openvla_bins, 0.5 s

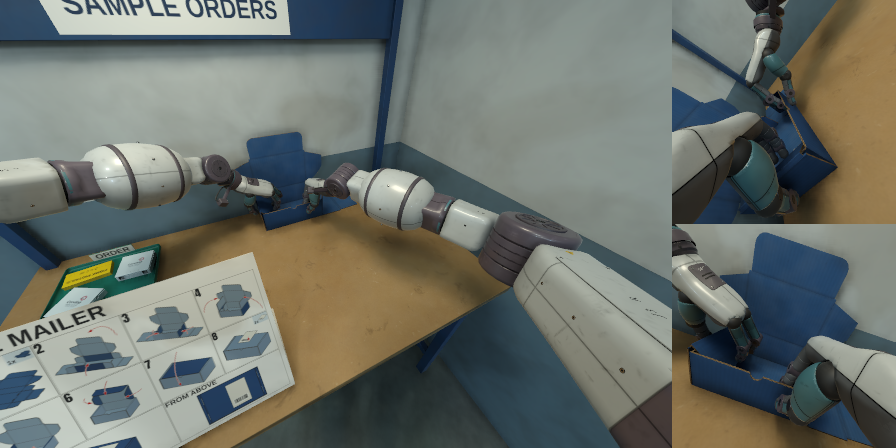R -107 -64 868, -32 67 67, -36 -74 56, 0, tips 21 47 152, 29 63 154, 7 65 154. L -273 -61 866, -9 53 84, -89 33 -30, 54, tips 21 -21 153, 30 -95 155, 6 -95 155. Base. Head 3 40. Camera 567, 0 -77 -64

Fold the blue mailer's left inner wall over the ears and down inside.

128 128 128 128 128 128 0 128 128 128 128 128 128 128 128 128 124 140 134 109 130 132 93 128 124 128 128 132 127 128 133 128 128 128 128 128 128
